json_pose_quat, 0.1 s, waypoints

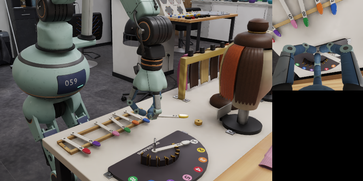R 540 -81 84, -4 -2 -100, 81 59 -4, 11, tips 0 -12 132, 12 6 133, -12 6 132. Base. Camera 995 -644 448, -62 70 -36, 75 67 1
{"arm": {"position": [0.540, -0.081, 0.084], "rotation": [0.014, -0.452, -0.891, 0.017], "gripper": 0.011, "thumb": [0.000, -0.012, 0.132], "index": [0.012, 0.006, 0.133], "middle": [-0.012, 0.006, 0.132]}, "base": [0.000, 0.000, 0.000]}

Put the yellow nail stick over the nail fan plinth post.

{"arm": {"position": [0.592, -0.117, 0.075], "rotation": [0.012, -0.423, -0.906, 0.020], "gripper": 0.000, "thumb": [0.000, -0.011, 0.131], "index": [0.007, 0.004, 0.130], "middle": [-0.008, 0.005, 0.130]}}
